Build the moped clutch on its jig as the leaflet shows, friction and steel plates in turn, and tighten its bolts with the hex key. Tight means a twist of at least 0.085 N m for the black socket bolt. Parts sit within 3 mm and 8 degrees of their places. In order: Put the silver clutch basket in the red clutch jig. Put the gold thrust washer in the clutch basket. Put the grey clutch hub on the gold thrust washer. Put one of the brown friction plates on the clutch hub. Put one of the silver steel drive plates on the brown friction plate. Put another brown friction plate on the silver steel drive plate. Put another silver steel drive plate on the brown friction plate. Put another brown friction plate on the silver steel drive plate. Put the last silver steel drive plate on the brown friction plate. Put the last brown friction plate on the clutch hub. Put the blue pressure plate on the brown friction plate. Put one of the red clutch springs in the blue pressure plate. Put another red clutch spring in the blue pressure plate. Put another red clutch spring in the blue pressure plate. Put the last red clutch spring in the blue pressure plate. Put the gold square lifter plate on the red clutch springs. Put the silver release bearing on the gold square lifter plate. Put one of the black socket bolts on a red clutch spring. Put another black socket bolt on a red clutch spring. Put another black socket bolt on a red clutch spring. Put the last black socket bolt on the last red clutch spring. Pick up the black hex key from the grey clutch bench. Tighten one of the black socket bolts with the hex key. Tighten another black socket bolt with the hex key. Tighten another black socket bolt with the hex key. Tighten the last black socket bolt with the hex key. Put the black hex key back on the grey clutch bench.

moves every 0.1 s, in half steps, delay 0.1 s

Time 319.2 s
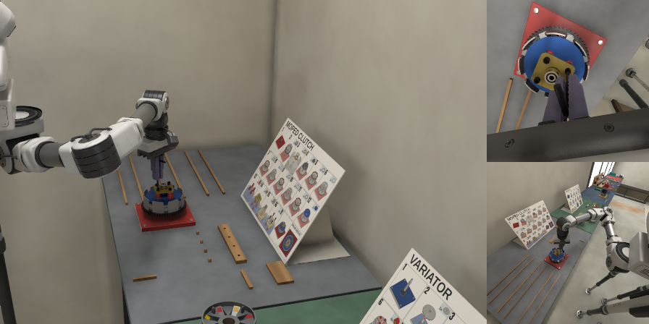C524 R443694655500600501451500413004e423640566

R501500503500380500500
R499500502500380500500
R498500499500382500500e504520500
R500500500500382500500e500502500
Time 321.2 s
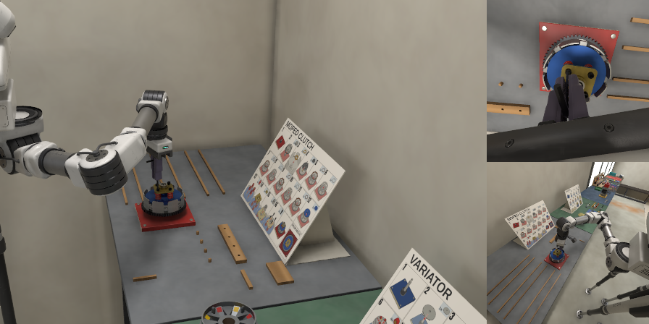C524 R443695655499600500436500576004e426650567

R500500500500496500500
hold
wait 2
R500504500
R500506500
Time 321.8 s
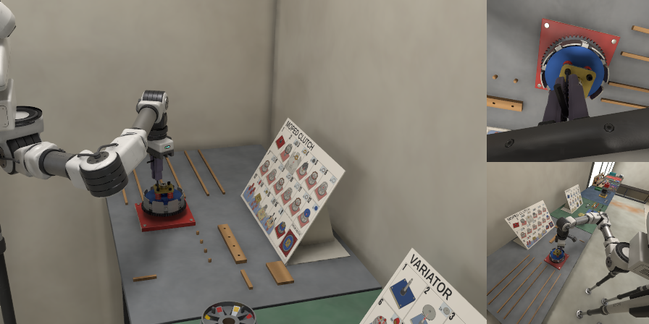C524 R443695655500600500432499573004e427651567

R500506500500508500500
R500504500500544500500
R500502500500584500500e491470496
R500500500500606500500
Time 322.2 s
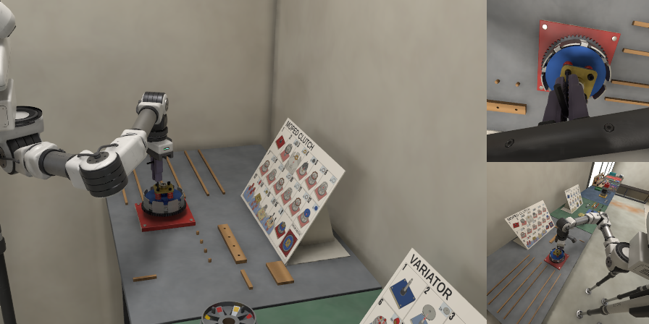C524 R443696655500600500443500582004e426651567

R499500502500610500500
R500500500500608500500
R500500500500608500500
R500500500500610500500
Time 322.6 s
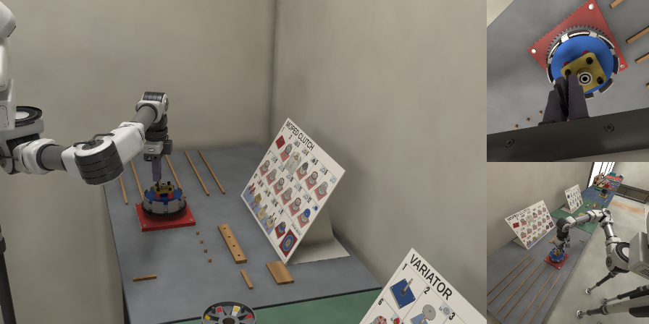C524 R443696656500600500518500598004e424643566

R500500500500610500500
R500500500500608500500
R500500500500608500500e496484505
R502500501500610500500
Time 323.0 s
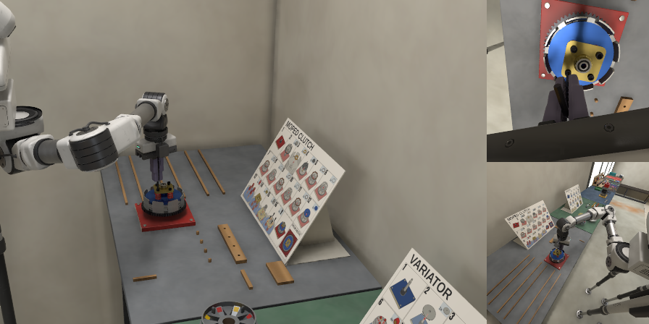C524 R443696656500600501584500554004e421635567

R502500501499610502500e501496503
R500500500500610500500e502502501
R500500500500608500500e499496502
R500500500500608500500e502502501
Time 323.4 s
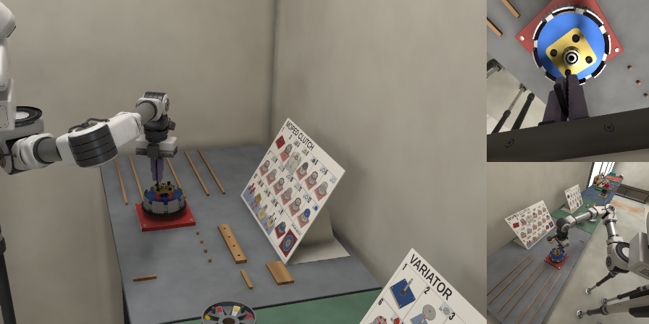C524 R443696656500600501597500476004e421634567

R500500500500610500500
R501500498500610500500e502504501
R501500498500610500500e500504500
R501500498500610500500e504512500
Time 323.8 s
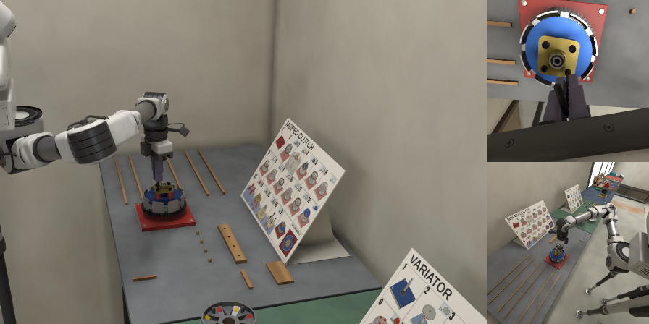C524 R443696656500600500550500413004e421633567

R500500500500610500500e500500500
R500500500500608500500e502502501
R501500498500608500500e500502500
R501500498500610500500e498496499
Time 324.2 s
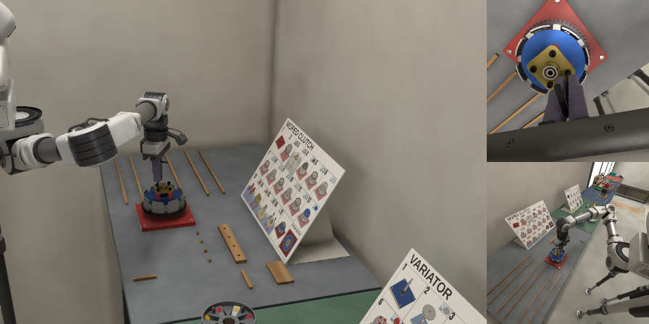C524 R443696655500600500471500404004e421634567

R498500499500610500500e500502500
R498500499500610500500
R500500500500602500500
R500500500500564500500e493480501
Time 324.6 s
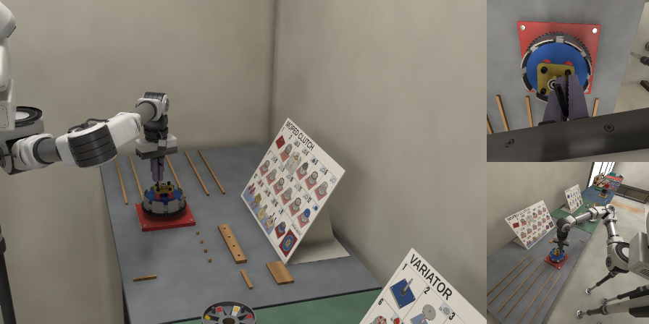C524 R443696655500600500411500455004e421633567

R500500500500524500500
hold
hold
R500496500
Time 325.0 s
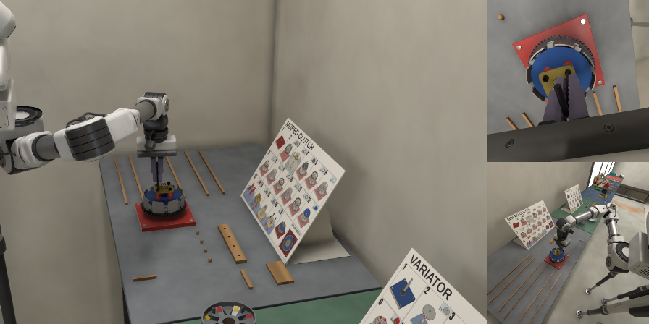C524 R443696655500600500401500483004e420631568

R500492500500492500500
R500492500500452500500
R502496501500408500500
R502500501500386500500
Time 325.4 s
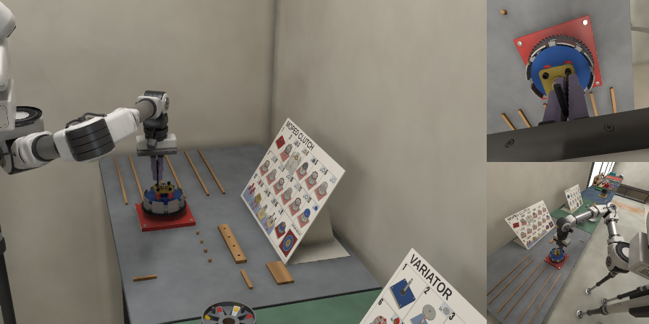C524 R443695655500600500405500468004e420632567

R502500501500382500500e518552495
R499500502500382500500
R499500502500382500500
R500500500498380499500
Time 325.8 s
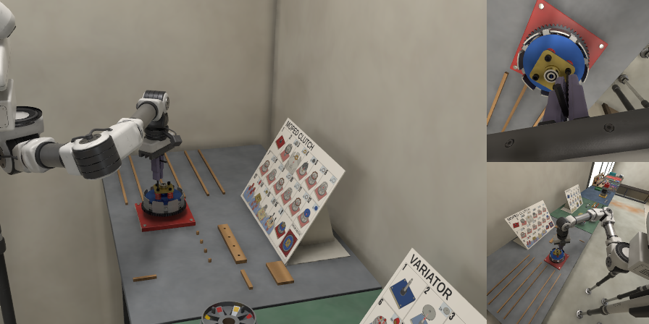C524 R443695656500600501462500407004e424642567

R502500501500380500500
R499500502500382500500e514544504
R499500502500382500500e506520501
R499502502500382500500e500498500
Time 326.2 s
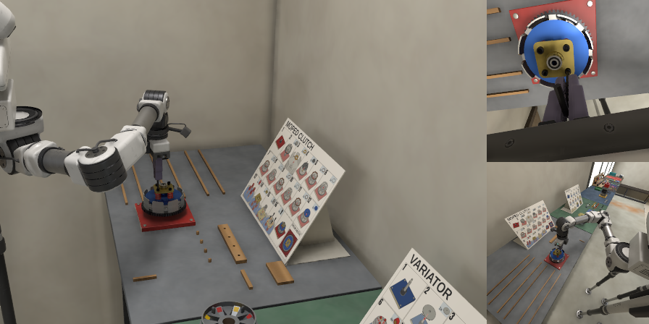C524 R443695656500600500547500412004e426650567

R498500499500382500500
R498500499500380500500e497498496
R500500500500380500500e498496499
R498500499500382500500
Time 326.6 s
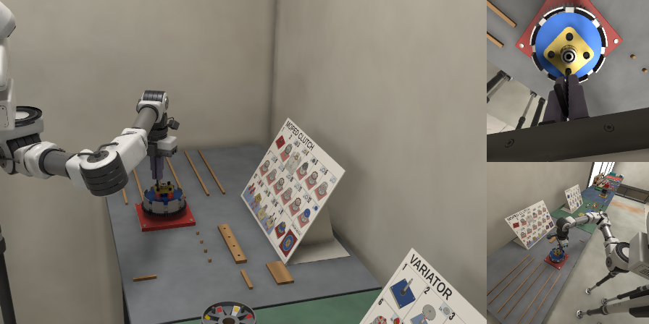C524 R443695656500600500598500481004e426650567

R497500501500382500500e498496499
R500500500500382500500
R498498499500382500500e498496499
R498500499499380502500e499498497
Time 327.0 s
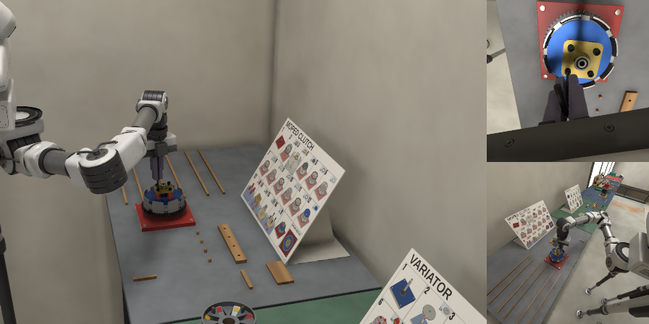C524 R443695656500600500577499563004e426650567

R501500498499380502500
R501500498500382500500e498496499
R500500500500382500500e498492499
R499500497500380500500e498496499
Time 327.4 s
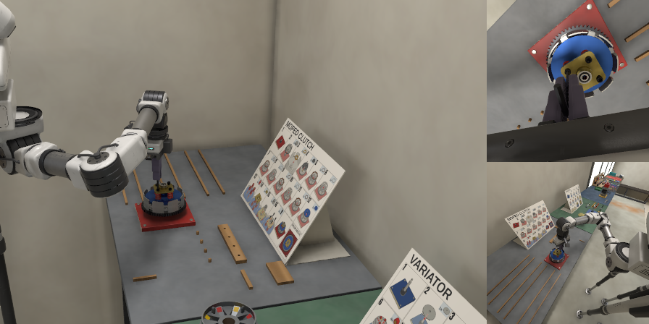C524 R443695656499600501500499600004e426651567

R500500500500388500500e498494499
R503500499500430500500
R500500500
R500500500500496500500
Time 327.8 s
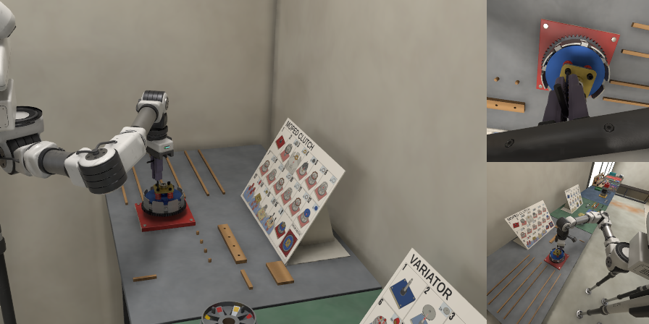C524 R443695655499600500433499574004e426649567

hold
hold
R500502500
R500504500
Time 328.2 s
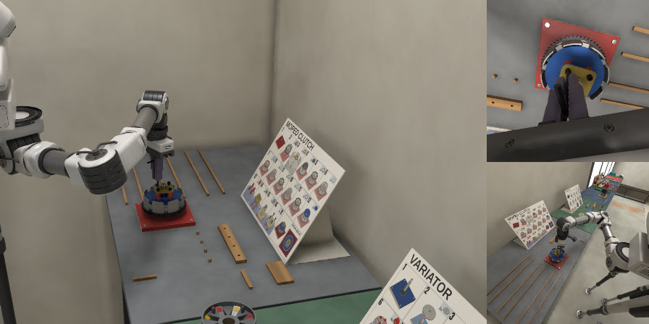C524 R443695655499600500431499573004e426650567

R500506500
R500506500500506500500
R500504500500542500500
R500502500500578500500
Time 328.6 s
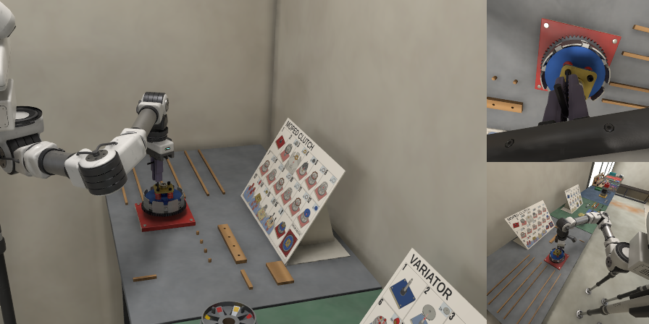C524 R443696655499600500435499576004e426650567

R500500500500574500500e492472498
R500500500500552500500
R500500500500540500500
R500500500498536499500
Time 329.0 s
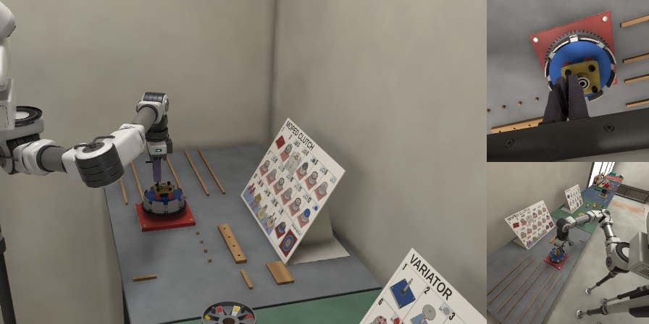C524 R443696655499600501478499598004e425645566

R500500500498536499500
R501500498500536500500
R501500498500538500500
R501500498500538500500
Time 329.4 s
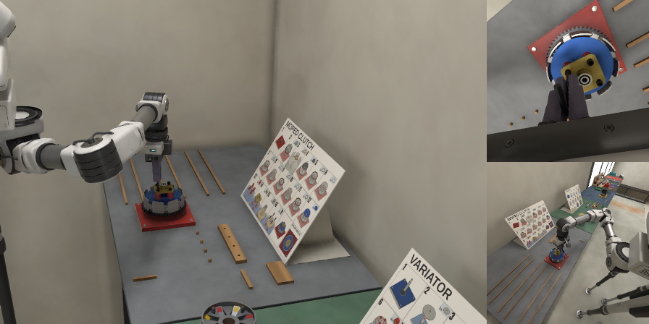C524 R443696655499600501506499600004e424643566

R500500500500536500500
R500500500498536499500
R502500501498536499500
R501500498500538500500
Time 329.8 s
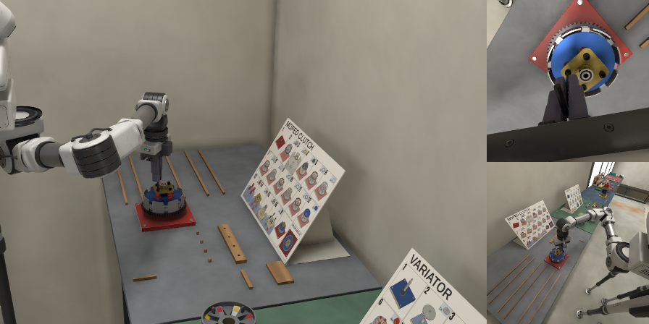C524 R443696656500600500533500594004e423640567

R501500498500538500500
R500500500500536500500
R500500500498536499500
R503500499498538499500
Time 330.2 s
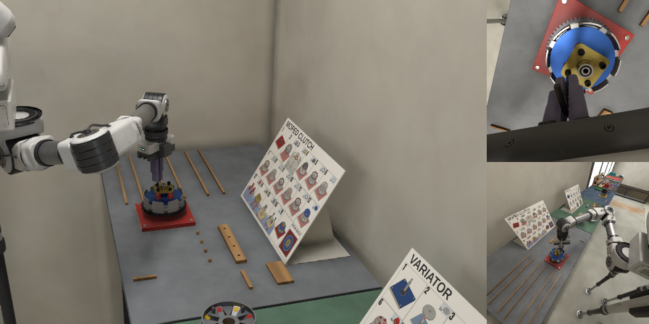C524 R443696656499600501558500582004e422638567

R503500499500538500500e492478503
R501500498500536500500
R500500500498536499500
R500500500498538499500e503504499
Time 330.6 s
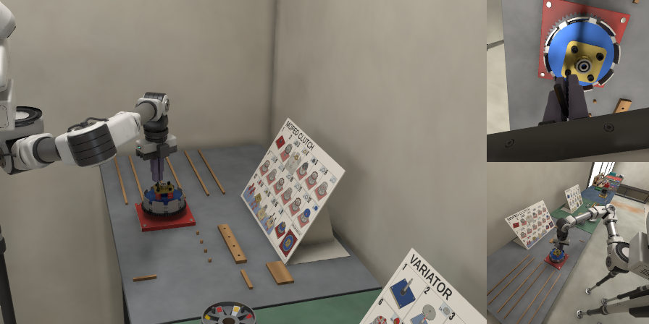C524 R443696656499600501578500562004e421634567

R503500499500538500500e508522497
R503500499500536500500
R500500500500536500500
R500500500499536497500
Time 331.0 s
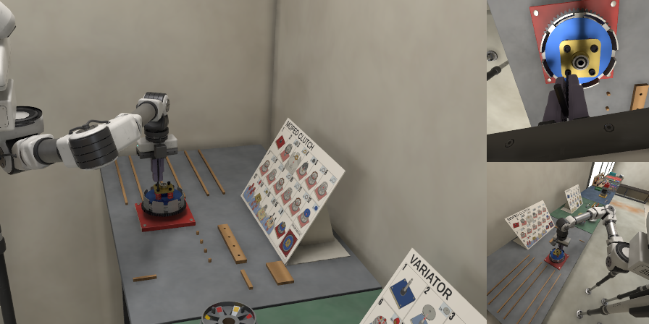C524 R443696656499600501592501538004e422635567

R501500498498536499500
R503500499500538500500e497492501
R503500499500538500500e503510499
R503500499500536500500e508524497
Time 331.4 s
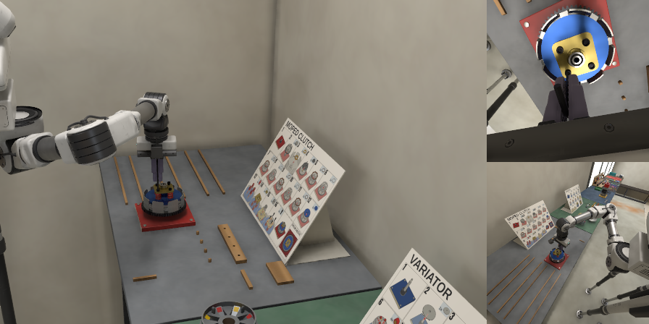C524 R443696656499600501599501511004e421632567

R500500500498536499500
R500500500499538497500
R500500500499538497500
R503500499500536500500
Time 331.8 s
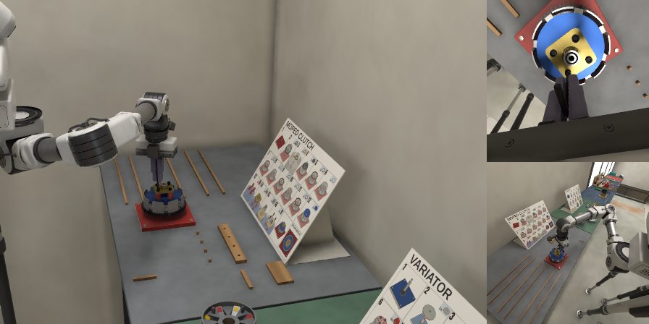C524 R443696656500600501599500483004e421634567

R503500499500536500500e503508499
R501500498500538500500e507526494
R501500498500538500500
R500500500500536500500
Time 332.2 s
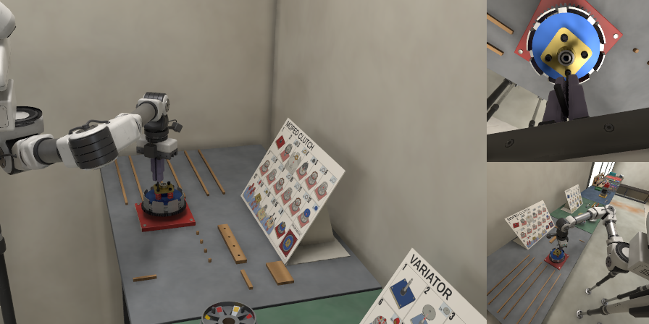C524 R443696656499600501590501456004e422635567

R502500501498536499500
R503500499498536499500
R501500498500538500500e496492500
R501500498501538498500e502510496
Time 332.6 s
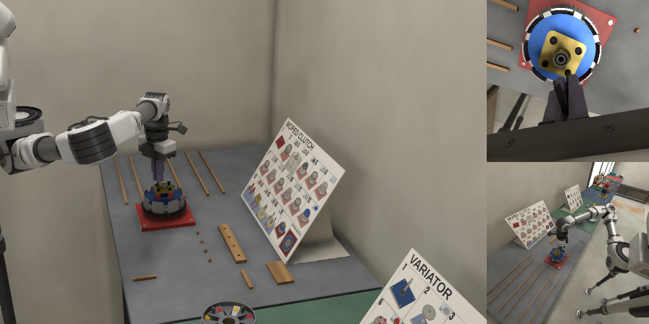C524 R444696656499600500575501434004e421633568

R501500498500536500500e506520496
R503500499500534500500
R500500500498522499500
hold
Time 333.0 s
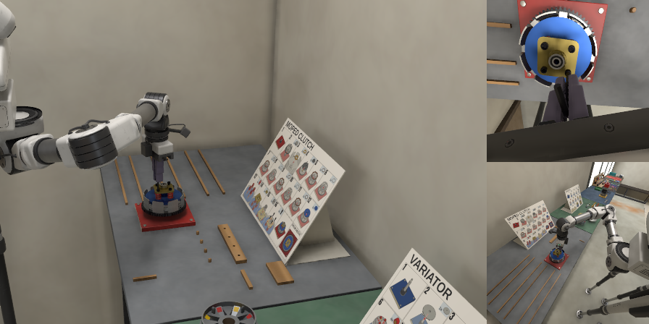C524 R444696656499600501555501416004e421635567

hold
hold
R501494498e501506498
R501490498500492500500
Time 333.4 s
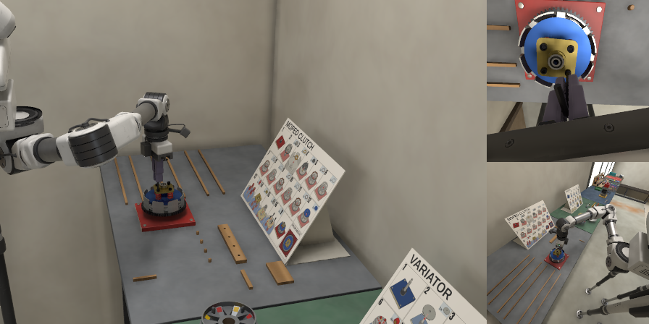C524 R444696656500600500554500416004e421634567

R500492500500456500500
R499496502500416500500
R499500502500398500500
R499500502500394500500
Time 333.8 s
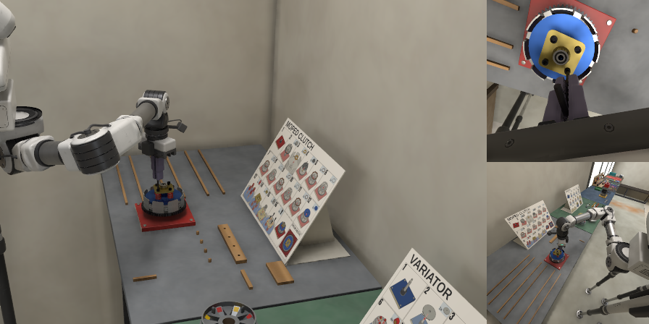C524 R444695656500600500584500445004e423638567

R499500502500392500500
R500500500500392500500
R500500500500394500500
R500500500500394500500
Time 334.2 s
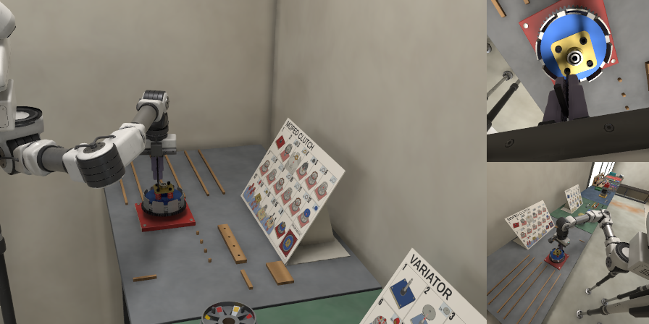C524 R444695656500600501598500521004e425646567

R498502499500392500500
R498500499500392500500e500502500
R498500499500392500500
R500500500500392500500e502506501
